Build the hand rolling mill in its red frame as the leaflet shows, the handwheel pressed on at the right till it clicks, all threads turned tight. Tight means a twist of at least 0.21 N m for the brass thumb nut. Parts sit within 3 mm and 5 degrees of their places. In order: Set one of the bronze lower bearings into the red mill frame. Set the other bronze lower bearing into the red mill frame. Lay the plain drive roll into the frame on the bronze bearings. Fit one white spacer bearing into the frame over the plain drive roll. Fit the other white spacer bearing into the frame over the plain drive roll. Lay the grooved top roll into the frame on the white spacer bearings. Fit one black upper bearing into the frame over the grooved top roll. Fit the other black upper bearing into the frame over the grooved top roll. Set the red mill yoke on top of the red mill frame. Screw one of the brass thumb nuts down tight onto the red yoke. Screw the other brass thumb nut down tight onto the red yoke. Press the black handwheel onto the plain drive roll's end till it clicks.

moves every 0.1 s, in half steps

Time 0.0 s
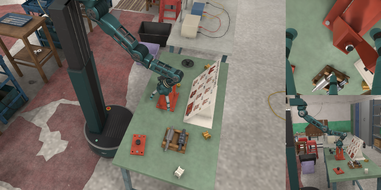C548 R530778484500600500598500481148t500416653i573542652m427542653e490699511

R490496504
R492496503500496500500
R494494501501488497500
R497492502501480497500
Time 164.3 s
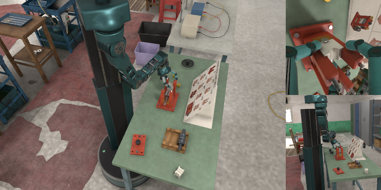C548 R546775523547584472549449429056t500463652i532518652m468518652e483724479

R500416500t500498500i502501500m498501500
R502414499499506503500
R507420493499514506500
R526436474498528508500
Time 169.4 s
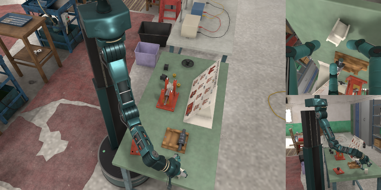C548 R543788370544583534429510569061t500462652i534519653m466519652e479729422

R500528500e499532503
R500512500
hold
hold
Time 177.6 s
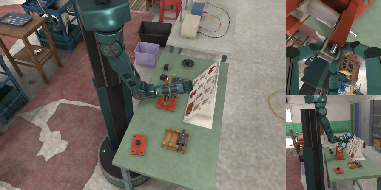C548 R537766492452583529462510408042t500468652i525514651m475514651e492724458

R500552500
R500554500
R500548500
R500538500
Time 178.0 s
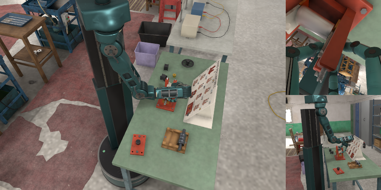C548 R537777492452583529462510408042t500468652i525514651m475514651e493724458

R500520500
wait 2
Rt500507498m504498499
Rt500504499i498499500m501499500
Rt500499500i503502501m497502501
Rt500496500i507504501m494504501
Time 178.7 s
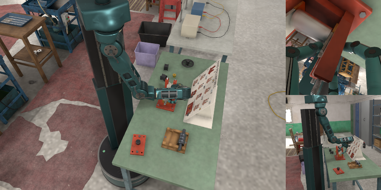C548 R537779492452583529462510408043t500468653i525514652m475514651e493724458

Rt500495500i507504501m493504501
hold
hold
Rm499500500
R500498500t500501500
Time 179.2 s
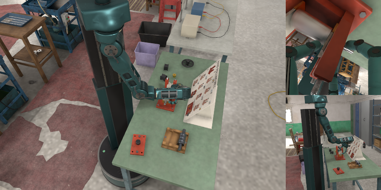C548 R537779492452583529462510408057t500463653i532518653m468518652e493724458

R499480498
R499458498
R500436500
R500422500t500497500i502501500m498501500
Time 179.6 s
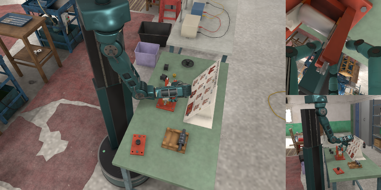C548 R537771492453583529462510408057t500464653i532518653m468518652e492724458

R501418494499502498500t500491500i507504500m493504500
R505426481498504497500t500486500i511507500m489507500
R515456448494510490500t500484500i514508500m486508500
R526488416489516483500m489506500
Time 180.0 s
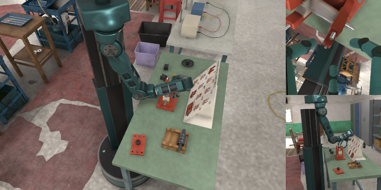C548 R539757487458586528459510409080t500451653i542524653m458524653e492724456

R528510400488518481500
R530520399488518481500
R531524401486518481500
R530528404485518479500
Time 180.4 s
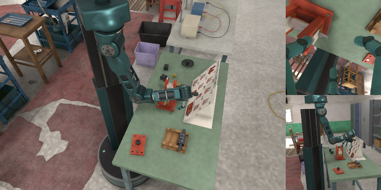C548 R546760465474593526448509415093t500445653i547527653m452528653e490725451

R529530407483518480500
R527532406484518482500
R528534405484518482500
R529538407481518481500
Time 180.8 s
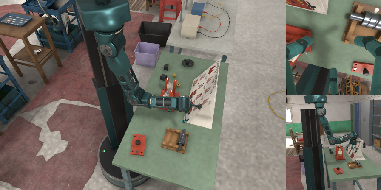C548 R553767445491598518438508422093t500445653i547527653m452528653e487725447

R530542408480518482500
R528546412481518484500
R526548420482516485500
R521548431482514485500
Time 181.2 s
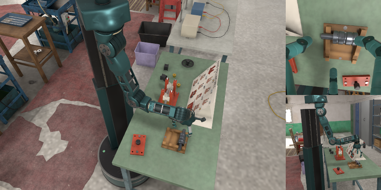C548 R559777426504600505429506430093t500445653i547527653m452528653e487725444

R515544453485512488500
R508538474490508492500
R504522491495504496500
hold
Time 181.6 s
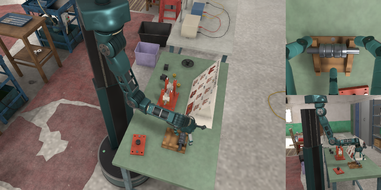C548 R561785418510600497425505434093t500445653i547527653m452528653e486725443

hold
hold
R500518500
R498536501
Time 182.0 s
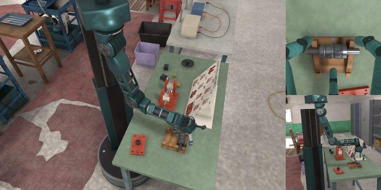C548 R561786419510599497425505434093t500445653i547527653m452528653e486725443

R500546500
R500546500
R501542502499502498500
R501536502
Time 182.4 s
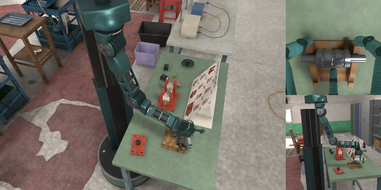C548 R561796419510599497425505435093t500445653i547527653m452528653e487724443

R500520500
hold
hold
Rt500503500i498499500m502499500
Rt500505500i496498500m504498500
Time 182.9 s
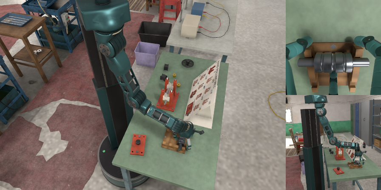C548 R561798419510599496424505435093t500445653i547527653m452528653e488724442

hold
Rt500505500i496498500m504498500
Rt500505500i496498500m504498500
R500500500t500505500i496498500m501500500
